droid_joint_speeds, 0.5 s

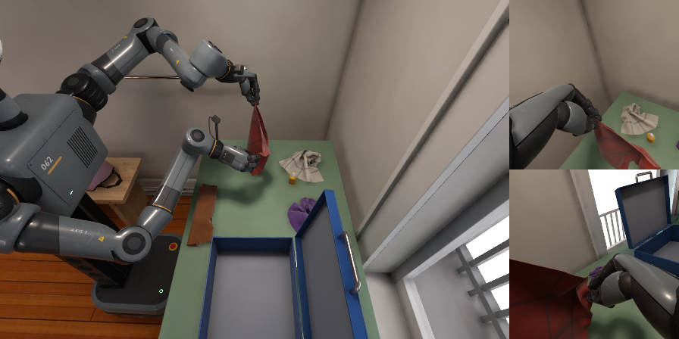R joints 53 7 -64 86 -9 -85 144, 629 156 186, 58 53 -61, 68 -74 0, 0, tips 16 39 125, 24 51 125, 6 49 126, -13 47 121. L joints 92 80 -78 117 66 -93 125, 618 264 342, 28 -13 -95, -45 -89 -1, 0, tips 15 -48 122, 24 -54 126, 6 -74 124, -15 -74 121. Torso joints 617. Base. Camera 666 -450 825, -5 65 -76, 100 5 -2

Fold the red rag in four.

[0.12, 0.05, 0.14, 0.11, 0.40, -0.02, -0.51, 1.00, 0.000, 0.000, 0.000, 0.000, 0.000, 0.000, 0.000, 0.000, 0.000, 0.000, 0.000, 0.000, -0.14, 0.31, 0.04, 0.09, 0.00, 0.44, -0.49, 1.00, 0.000, 0.000, 0.000, 0.000, 0.000, 0.000, 0.000, 0.000, 0.000, 0.000, 0.000, 0.000, 0.000, 0.000, 0.000, 0.000]
